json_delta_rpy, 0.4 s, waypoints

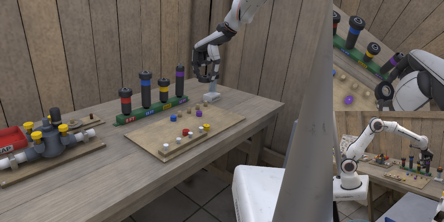R 715 251 944, -1 -1 -100, 61 79 -1, 30, tips 21 30 177, 21 98 178, 9 64 89, -14 59 80, -31 59 72. Base. Camera -270 280 1218, 90 12 -41, 13 -99 1

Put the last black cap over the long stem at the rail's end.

{"arm": {"position": {"x": 46.3, "y": 59.3, "z": 55.5}, "rotation": {"roll": 0.5, "pitch": -0.3, "yaw": 1.6}, "grip": 0.11, "thumb": {"thumb_x": 0.9, "thumb_y": 13.2, "thumb_z": -2.2}, "index": {"index_x": 1.6, "index_y": -12.1, "index_z": -2.7}, "middle": {"middle_x": 0.0, "middle_y": -0.2, "middle_z": 0.1}, "ring": {"ring_x": -1.0, "ring_y": 1.8, "ring_z": -0.7}, "little": {"little_x": 1.0, "little_y": -0.6, "little_z": 0.5}}}
